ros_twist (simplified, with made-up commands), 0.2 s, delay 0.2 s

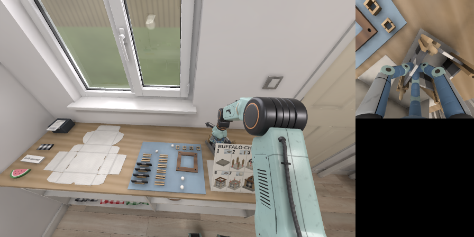R 562 -20 104, 1 0 -100, 40 -91 1, 0, tips 0 -10 145, 5 5 145, -4 5 144. Base. Camera 54 215 790, 73 5 -69, 6 -100 0

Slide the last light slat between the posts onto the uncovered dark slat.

twist: {linear: {x: 0.001, y: 0.000, z: -0.034}, angular: {x: 0.00, y: 0.00, z: 0.00}}
gripper: {position: 0.049}
thumb: {thumb_x: 0.000, thumb_y: 0.000, thumb_z: 0.000}
index: {index_x: 0.000, index_y: 0.000, index_z: 0.000}
middle: {middle_x: 0.000, middle_y: 0.000, middle_z: 0.000}
cmd_vel: {linear: {x: 0.000, y: 0.000}, angular: {z: 0.00}}
